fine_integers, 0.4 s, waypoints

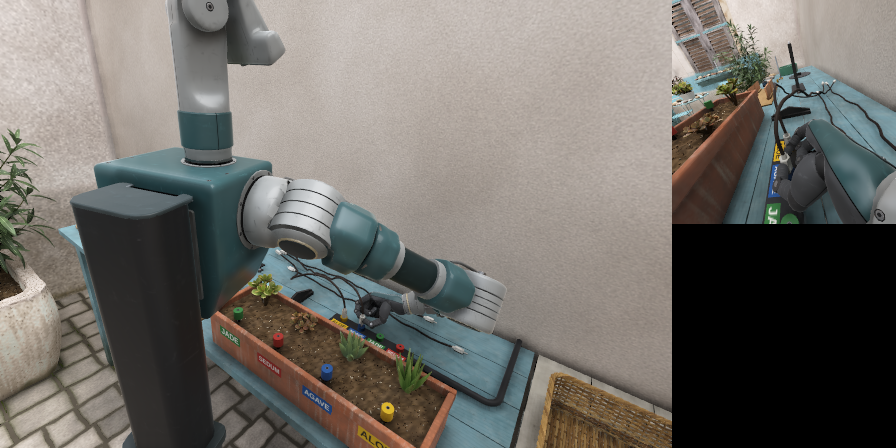R 384 -203 58, -61 54 -59, 58 80 13, 3, tips 18 34 106, 18 58 108, 6 45 63, -10 43 55, -22 42 51. Base. Camera -374 -347 690, 88 27 -40, 32 -95 6
38352,-20300,5788,-6172,-21593,-4925,277,1800,3400,10618,1835,5806,10772,634,4548,6273,-991,4341,5519,-2198,4180,5060,0,0,0

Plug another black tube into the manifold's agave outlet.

38330,-20382,5549,-6121,-21517,-5022,0,1819,4604,9954,2038,4801,10207,639,4473,6233,-1000,4290,5526,-2154,4169,5045,-5,-16,-12
